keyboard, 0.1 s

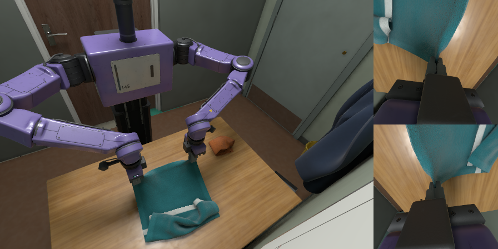R -142 671 342, 1 100 -2, 46 -3 -89, 4. L 81 670 454, 1 100 -2, -47 3 88, 6. Base. Camera 1597, 6 71 70, 100 -8 0

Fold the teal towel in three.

R> d7 r21 s6 q1 l1 x4 L> d3 r21 s6 k1
